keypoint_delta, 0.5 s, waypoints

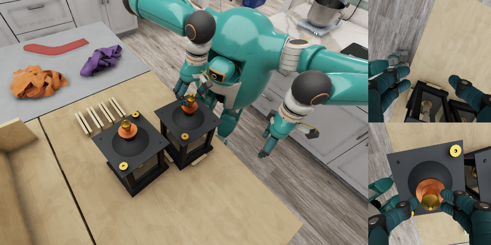R 54 467 449, 0 100 0, -87 0 -49, 33, tips 0 -26 145, 12 24 147, -12 25 147. L 283 503 301, 0 100 0, -53 0 -85, 59, tips 0 38 145, 12 -38 147, -12 -37 147. Base. Camera 770, 5 80 59, 100 -7 0

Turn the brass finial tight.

R499501501448500531552499469t500500500i500500500m500500500 L500500500497500496502500503t500501500i500499500m500500500
